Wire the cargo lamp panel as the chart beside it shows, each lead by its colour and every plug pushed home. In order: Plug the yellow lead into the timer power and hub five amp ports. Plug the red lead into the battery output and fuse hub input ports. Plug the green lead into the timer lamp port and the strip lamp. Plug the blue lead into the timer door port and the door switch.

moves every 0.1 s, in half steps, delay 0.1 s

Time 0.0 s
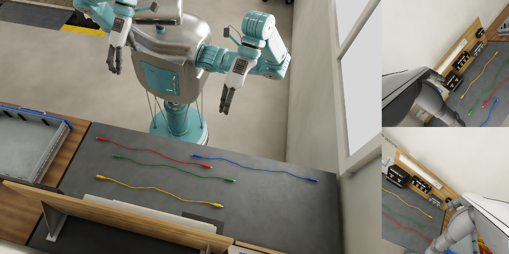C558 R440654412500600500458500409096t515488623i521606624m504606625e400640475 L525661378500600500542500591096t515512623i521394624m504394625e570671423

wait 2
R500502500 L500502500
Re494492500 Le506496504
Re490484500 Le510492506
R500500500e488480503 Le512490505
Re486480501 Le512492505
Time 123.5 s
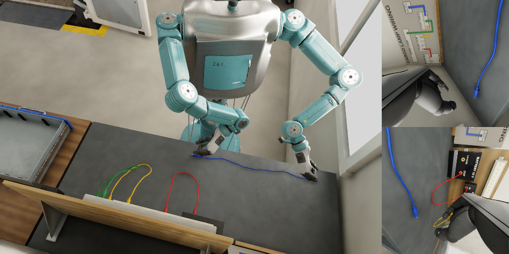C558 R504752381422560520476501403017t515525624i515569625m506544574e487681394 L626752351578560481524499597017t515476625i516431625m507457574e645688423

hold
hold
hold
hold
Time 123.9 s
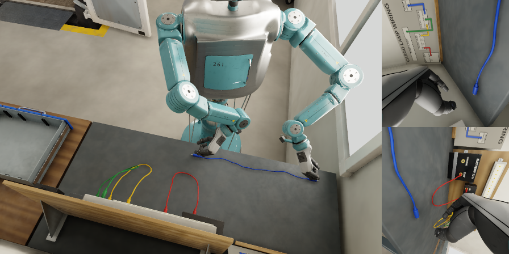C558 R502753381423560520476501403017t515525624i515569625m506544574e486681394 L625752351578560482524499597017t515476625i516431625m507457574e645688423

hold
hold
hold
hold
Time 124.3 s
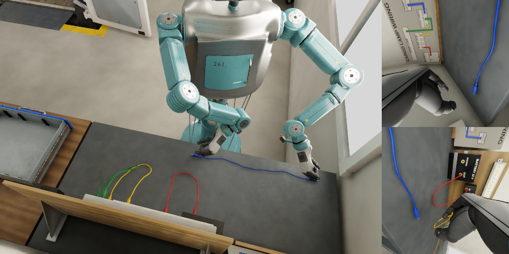C558 R503753381423560520476501403017t515525624i515569625m506544574e487681394 L625752351578560482524499597017t515476625i516431625m507457574e645688423

R500518500 L502518500
R500540498e499540510 L502540502500502500500
R500556498e495560516 L502556502
R498564498e495566522 L502564502500504500500
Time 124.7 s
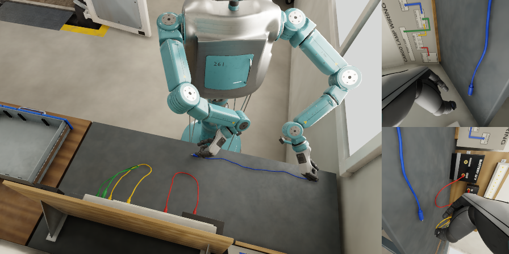C558 R503760380423560521475501403017t515525624i515569625m506544574e487688396 L626759351578560481524499597017t515476625i516431625m507457574e644692423

R498562498500498500500e499560524 L502562502
R498556498e501552524 L502554502
R500544500e501540520 L500544502500502500500
R500532500e501528514 L500532502
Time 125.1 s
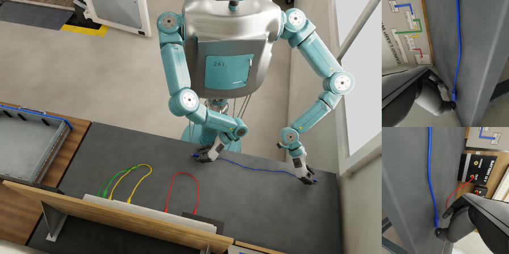C558 R503771380422560520476502403017t515525624i515569625m506544574e487699401 L626771351577560480526499597017t515476625i516431625m507457574e640697423

R500516500 L500516500
R500506500
R500506500
hold
hold
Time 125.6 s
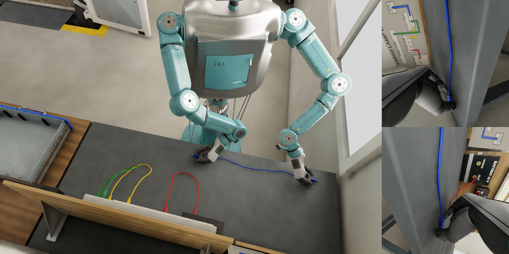C558 R503773380422560520476501403017t514525624i514569625m506544574e487701402 L626772351577560479527499596016t515476625i515432625m507457574e639698423

Rt501505500i501495500 Lt500494500i500504500
hold
Rt501505500i501495500 Li500504500
Rt501505500i501494500 L502504502t501495500i501505500
Ri501493500 Lt501495500i501506500
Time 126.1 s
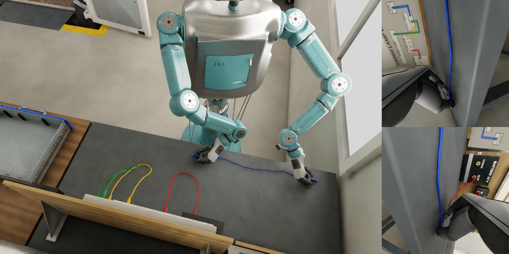C558 R503773380422560519476500403011t514529624i515567626m506544574e487701401 L626772351577560479527499596010t515470625i515434626m507457574e639698423

Rt501504500i501492500 Lt501495500i501506500
Rt501505500i501490499 Lt500495500i501507500
Ri502489499 Lt500495500i501508500
Rt501505500i502488499 Lt500495500i501510499
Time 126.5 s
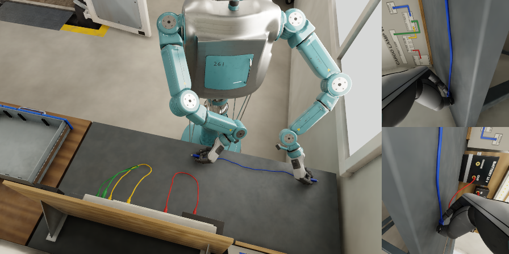C558 R503773379422560519476500403005t515534625i515565627m506544574e487701401 L626772351577560479527500596002t515464625i515437627m507457574e639698423

Rt501505500i502487499 Lt500495500i501511499
Rt500505500i502487498 Lt500498499i501509498
Ri502489498 Lt501493497i502513496m500500499
Rt501506498i502486496m500500499 Lt502487495i503517494m500500497
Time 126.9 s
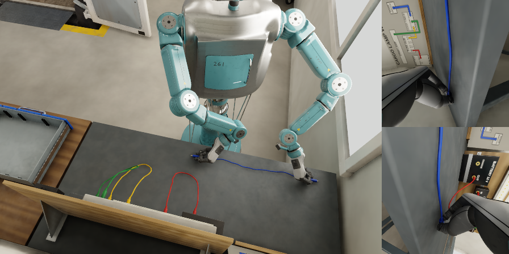C558 R503773379422560519476500403000t514537625i515560628m506544574e487701401 L626772351577560479527500596000t514465625i516442627m507457574e639698423

Rt502511495i503481494m500500497 Lt503481493i503516493
Rt503516493i504477492 Lt503480493i503514494m500500497
Rt503518493i504481493m500500497 Lt503482494m500500497
Rt502517494i503483494m500500497 Lt502484495i503517494m500500497
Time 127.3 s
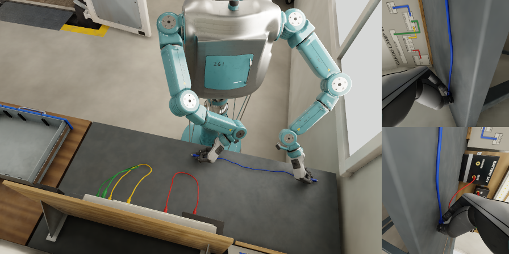C558 R502773379422559519476500403000t515535625i516556627m506544571e487701401 L626772351577560479527500596000t515462624i516441627m507457570e639698423

Rm500500497
Ri503479492m500500497 Li503518493m500500497
hold
Ri501479492m500500497 Lt502485494m500500497
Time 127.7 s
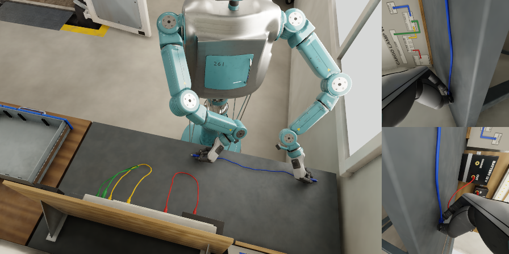C558 R501771379421558519475498403000t513536624i523555627m506544567e487700401 L626772351577560479527500596000t515462625i516441627m507456567e639698423

hold
Rm500500497 Lm500500497
hold
hold
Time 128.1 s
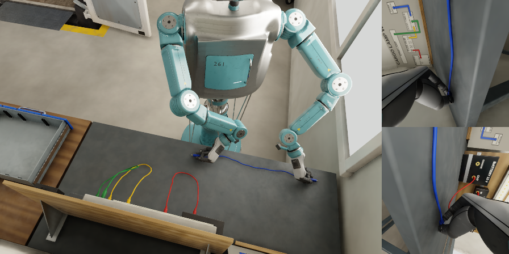C558 R503773380422559519476500403000t512535624i516556627m507544564e487701401 L626772351577560479527500596000t515463624i516442626m507456564e640698423

R500486502t503516495i504479492m500501498 L502490502i502517494m500499499
R498462502e485470481 L502470502
R496432496500496498500t501514496i503482494e486438469 L500446500t502486495i502514495
R492420494502490500500t501510498i503487496e486420465 L492436502500502500500t501491497i502510497
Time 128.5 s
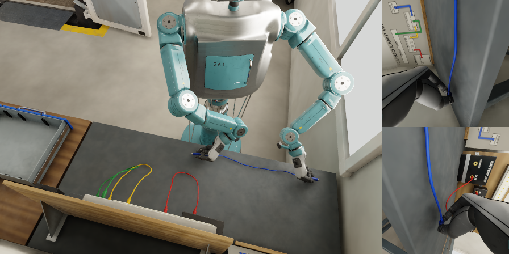C558 R502765379422560519478501403001t511535624i516556627m507545562e485695398 L626766351577560479527499596000t516463624i516441626m507455563e642695423

R485424483504480502500t501509498i502488496m500500501e477422471 L474434505500510500500t501492498i501509498
R475438473504470502500t502513496i502488496e463430476 L454438508502514500500m500500501
R474448469504464502500t502513496i500492497 L435444511502520500500i501509497
R472456470506464502500t503513497 L425454514500522498500t501491497
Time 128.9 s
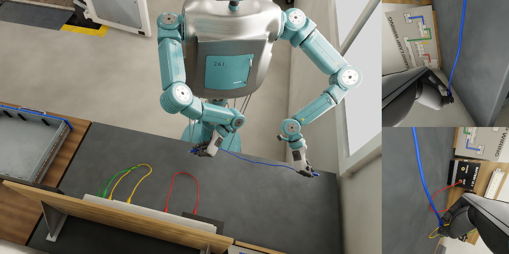C558 R498751374420559504498503400002t509532625i517552626m507545563e478679392 L617753353575560472536498593000t516463625i515441627m507455563e645689423

R473462473506464504500e450454491 L423460516500524498500e491488485
R473466477506464504500m500500501e448458495 L419464514500524500500e487486481
R475470481504464502500e450456499 L417468514502526500500e483490479
R475474485504464502500e452452501 L417470516502526500500e479494479
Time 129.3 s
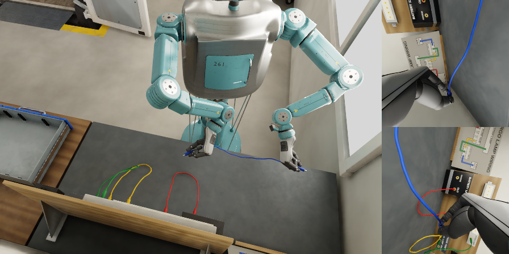C558 R493744368420558484524507403002t509531625i516552626m506545564e467669391 L600745355569560459552498585000t516463624i516441626m507455564e643687420

R477476487504464502500 L417474516500526500500e475494477
R477478489506464502500 L415476514500526500500
R474482491506464502500e439466513 L415478514500526498500
R474484493504464502500e427480518 L415480516500526498500
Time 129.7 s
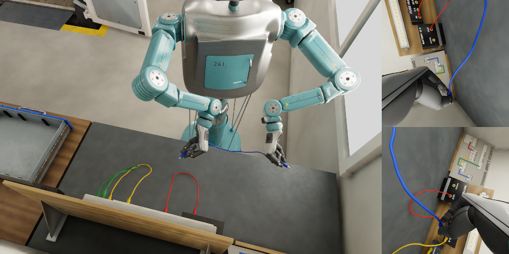C558 R488739365426557466549511413002t509531625i516552626m506545564e456660393 L582740358560560447568497574000t516463624i516441626m507455564e637686415

R476486495504462502500e417492526 L413482515500526500500
R476484495506462502500e418488532 L413482515502528500500
R474484495506464502500e414490540 L415484516502528500500
R476484495504464502500e416496546 L415484516500528500500
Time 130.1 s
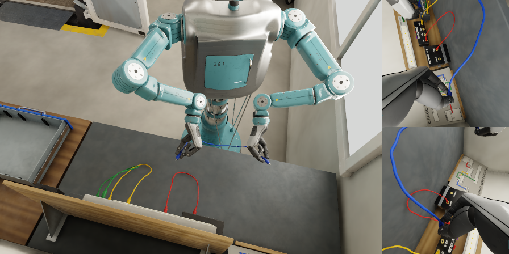C558 R483736363437558449570515430002t509531625i516552626m506545564e439658399 L563736361549560437581496559000t516463624i516441626m507455564e629685409

R476484497504464502500e413496554 L415482514500526500500
R474484499504464502500e415496562 L415482514500526500500
R474482499504464502500e418494568 L415482514500528500500
R476482501506462502500e424498574 L415482516502528500500
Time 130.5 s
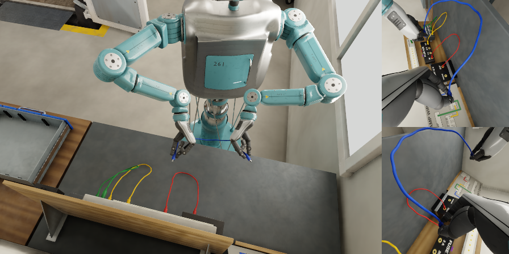C558 R478732362451558435586518452002t509531625i516552626m506545564e421657412 L544732364536559428591496542000t516463624i516441626m507455564e620684405

R478482505506462502500t504515496e432500575 L415480516502526500500
R478480507506464502500t504517495i501492497e442498579 L415476514500526500500
R479478513506464502500t504515496m500500499e448500579 L417476514500526500500
R481476515504464502500t504513497i501493498e456500576 L421476512500526500500
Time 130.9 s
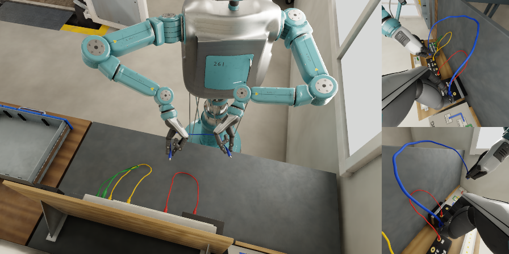C558 R474728364469561427595521477002t509532625i516552626m506545564e408657428 L526727367522560423597495524000t516463624i516441626m507455564e609681401

R483478515504464502500t504515496i501491497 L429478512500524500500
R483480513504468502500t504513497i501493498e477494555 L437482511502520500500
R487484511504474502500m500500501e482506545 L450484507502516500500
R491488510502480500500 L460486506500514500500
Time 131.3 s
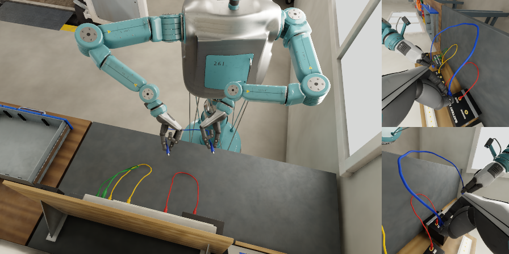C558 R472723367486562423597522500002t509533625i516555626m507545563e403657440 L512724369510560421599495509000t516463624i516441626m507455564e601678399

R496490506502488500500i502490497 L476490503
hold
hold
hold
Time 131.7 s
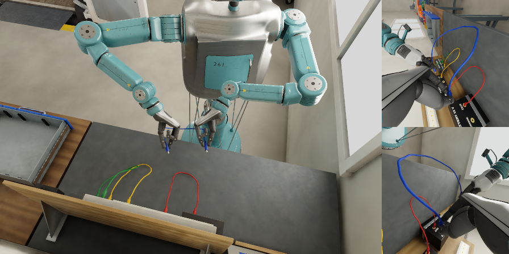C558 R471722367490563423597522505001t510533625i517555626m506545564e402658443 L509722369508560420600495506000t516463624i516441626m507455564e599677398

hold
hold
hold
hold
hold
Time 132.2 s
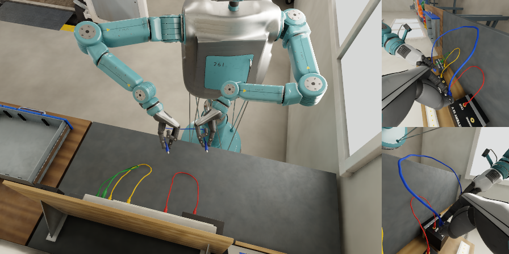C558 R471722367490563423597522505001t510533625i517555626m506545564e402658443 L509722369507560420600495506000t516463624i516441626m507455564e600677398

B502495497
B505485493
B508475488
B512466482
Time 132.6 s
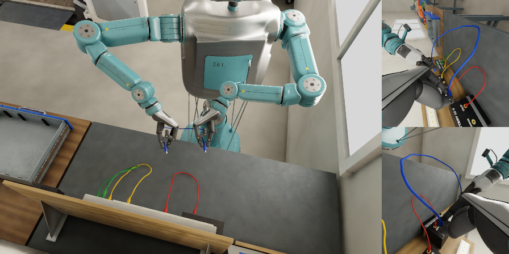C558 R466722367488563423597523504001t510534625i517555627m506545564e395658443 L504722368506560420600495504000t516463624i516441626m507455564e592677395

B514457478
Lt500491497m500500501 B516450475
B518445472
B519441470
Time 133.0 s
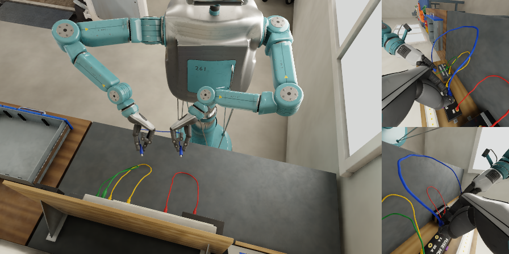C558 R438722364483563424597523497001t510534625i517555626m506545564e372658446 L476722363501560420600495497000t516463624i515441626m507455564e564677383

B520439469
B520438468
B520439468
B519441470
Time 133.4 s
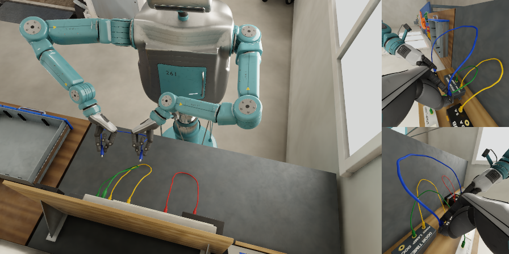C558 R400722364476563426597522487001t510534625i517555626m506545564e342658452 L437722359493560420599495487000t515463624i515441626m507455564e527677370

B517446472
B515452475
B514459479
B511467483
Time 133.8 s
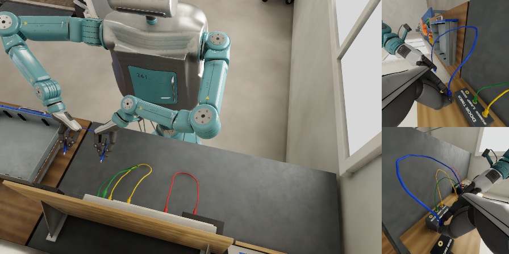C558 R367722367470563428595522479001t510533625i517555626m506545564e318658459 L404722359486560421598495479000t515463624i515441626m507455564e496677363

B508476488
B505486493
hold
hold
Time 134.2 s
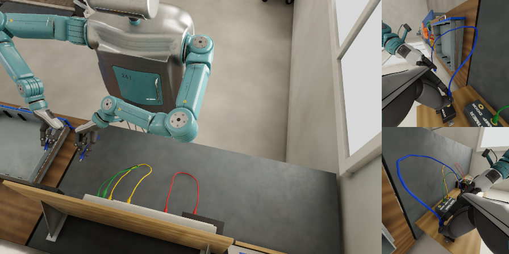C558 R354722369468563429595522476001t510533625i517555626m506545564e311658462 L390722360484560422597495476000t515463624i515441626m507455564e486677361

hold
hold
hold
hold
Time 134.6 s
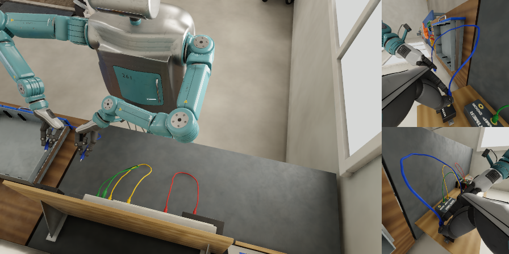C558 R355722369467563429595522476001t510534625i517555626m506545564e311658462 L392722360484560422597495476000t515463624i515441626m507455564e487677361

hold
hold
hold
hold
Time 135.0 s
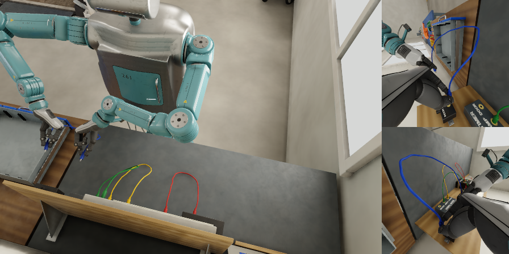C558 R355722369467563429595522476001t510534625i517555626m506545564e311658462 L391722360484560422597495476000t515463624i515441626m507455564e487677361

hold
hold
R499510488 L500520494
R498524474e500506467 L501544487
R496534460e501516456 L503566479e505522503
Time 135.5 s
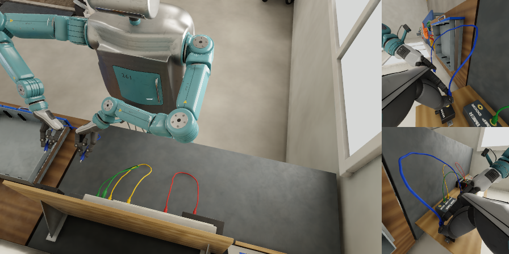C558 R355725367467563429594522476001t510534625i517555626m506545564e311658458 L391727359484560422597495476000t515463624i515441626m507455564e487680362

R495540454e504522451 L502578475e506544509
R495544448e505528447 L501588473e510560514
R495546446t503513496i501489496e509532446 L503594470e506562517
R496544450t503514496i501488496m500500499e510528450 L499584463t500490497i502510497e502546516
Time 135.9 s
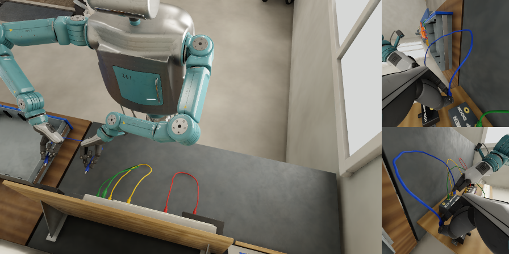C558 R354734356467563430595522476001t510534625i517555627m506545564e312663447 L392745353484560422597495476000t515463624i515441626m507455564e489690364

R495538456t503515496i502486495 L496566460t500489497i502511497m500500499e497534513
R496530466498498500500t504516495i503483494 L494544458t500487496i502513496e494518510
R498524474t503511497i502487496m500500499 L493528465t500489497i501512497
R499512486t504509498i501489497 L495512479t500492497i501510497
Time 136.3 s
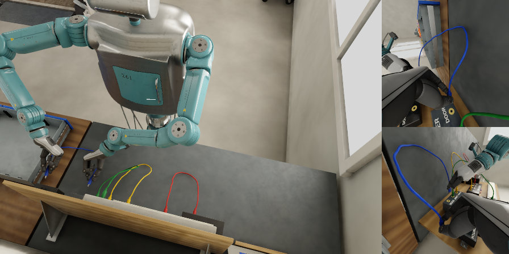C558 R353741348468563429595522477000t509535624i517555627m507545563e315667439 L391755344484560422597495476000t515462624i515440627m507455564e487695366

Rm500500501 L498504492
Lt501491497
Li501509497m500500501
R500500500
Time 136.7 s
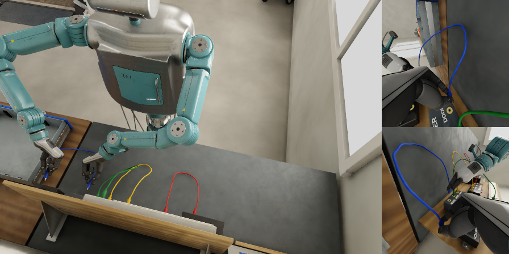C558 R353741348468562429595522477002t510533625i516554626m506545564e315667439 L390756344484560422597495476000t515463624i515441626m507455564e487695366

hold
hold
R500500498
hold
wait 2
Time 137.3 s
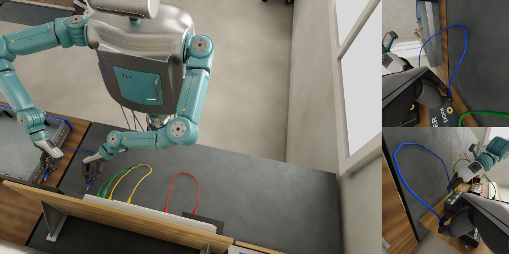C558 R353741347468562429595522477002t510533625i516554626m506545564e315667439 L390756343484560422597495476000t515463624i515441626m507455564e487695366

L496498483
L491498465
L490498461
L490500469
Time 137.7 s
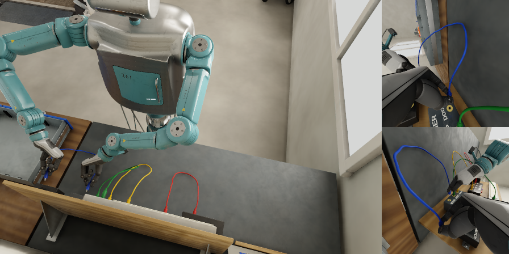C558 R353741347468562429595522477002t510533625i516554626m506545564e315667439 L389756339484560422597495476000t515463624i515441626m507455564e486694366

L492498477
L496498484
L499500488
L499500490
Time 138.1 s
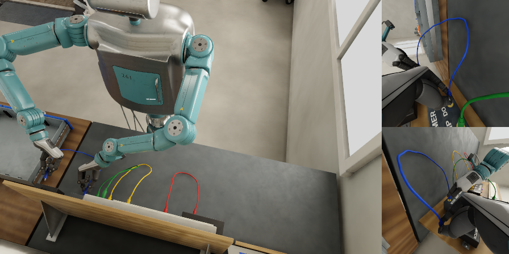C558 R353741347468562429595522477002t510533625i516554626m506545564e315667439 L388755334484560422597495476000t515463624i515441626m507455564e484694366

L500500492
Lt501490497
L501500496500500500500t501488496i502511497m500500499
Lt501487496i502513497
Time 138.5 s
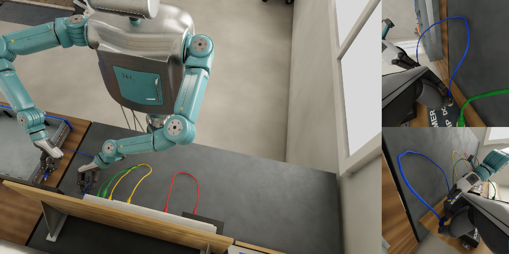C558 R353741347468562429595522477002t510533625i516554626m506545564e315667439 L388755334484560422597495476000t516463624i515441626m507455564e484693366

Lt501486495i503514495
Lt501485495i503516495
Lt501484494i503518493
R502500500 Li502517494m499500499
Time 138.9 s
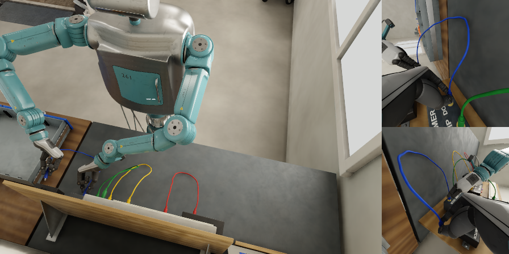C558 R353741347468562429595522477002t510533625i516554626m506545564e315667439 L388755334483560422597495475000t516462624i517441627m507455564e484693366

L502502493
L504502491
L503500489
L503500487
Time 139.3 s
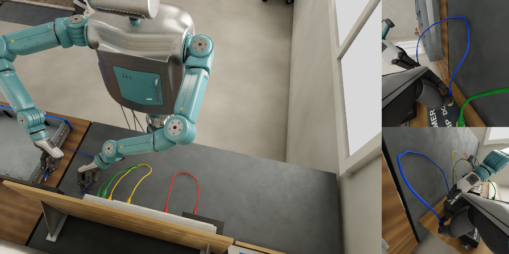C558 R353741347468562429595522477002t510533625i516554626m506545564e315667439 L388755334483561422597495475000t516462624i517441627m506455563e485693366

L503500487
hold
hold
L505500486
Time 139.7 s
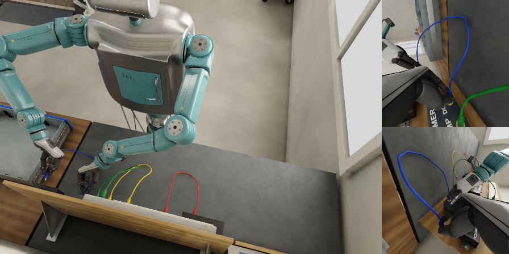C558 R353741347468562429595522477002t510533625i516554626m506545564e315667439 L388755333483561422597495475000t516462624i517441627m506455563e485693366

L504500484
hold
L503502487
L501502487
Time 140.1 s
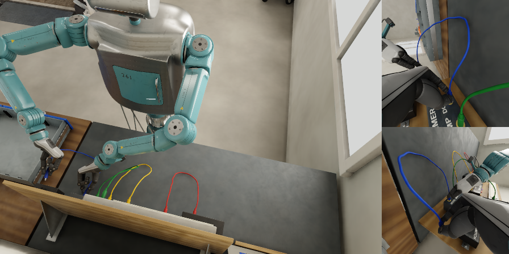C558 R353741347468562429595522477002t510533625i516554626m506545564e315667439 L388755333483561422597495475000t516462624i517441627m506455563e485693366

L501500487
hold
L503498487
hold
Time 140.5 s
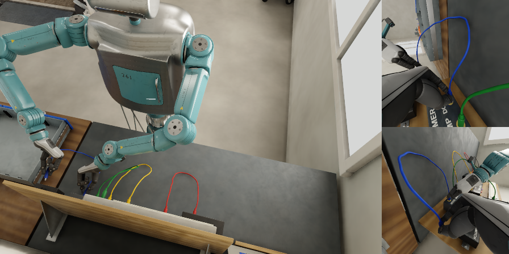C558 R353741347468562429595522477002t510533625i516554626m506545564e315667439 L388755333483561422597495475000t517462624i517441627m506455563e485693366

hold
L503502487
hold
hold
